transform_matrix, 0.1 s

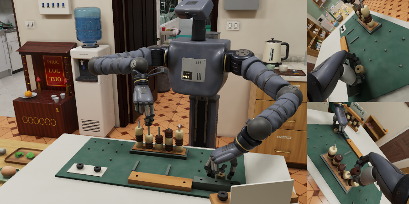R 526 -54 160, 0 0 -100, 82 57 0, 25, tips 15 27 125, 23 66 125, 7 66 126, -10 43 56, -22 42 51. L 611 267 36, 0 0 -100, -20 98 0, 38, tips 15 -20 124, 24 -74 125, 6 -73 126, -10 -40 66, -21 -39 60. Base. Camera 1493 432 630, -85 -40 -35, -43 90 -2
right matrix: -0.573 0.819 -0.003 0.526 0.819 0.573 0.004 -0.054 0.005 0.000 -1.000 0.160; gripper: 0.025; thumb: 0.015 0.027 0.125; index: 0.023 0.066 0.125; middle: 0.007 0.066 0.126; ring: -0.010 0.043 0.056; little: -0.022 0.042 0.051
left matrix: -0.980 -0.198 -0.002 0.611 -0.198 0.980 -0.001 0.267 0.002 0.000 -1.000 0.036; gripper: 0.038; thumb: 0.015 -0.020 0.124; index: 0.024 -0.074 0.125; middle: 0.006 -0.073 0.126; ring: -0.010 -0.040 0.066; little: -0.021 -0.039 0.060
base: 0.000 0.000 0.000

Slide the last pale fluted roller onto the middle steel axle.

right matrix: -0.573 0.820 -0.002 0.525 0.820 0.573 0.004 -0.054 0.005 0.000 -1.000 0.154; gripper: 0.010; thumb: 0.017 0.042 0.120; index: 0.022 0.059 0.123; middle: 0.006 0.059 0.124; ring: -0.011 0.043 0.056; little: -0.021 0.042 0.051
left matrix: -0.980 -0.198 -0.001 0.611 -0.198 0.980 -0.001 0.267 0.002 -0.001 -1.000 0.036; gripper: 0.030; thumb: 0.015 -0.023 0.124; index: 0.024 -0.068 0.125; middle: 0.006 -0.067 0.126
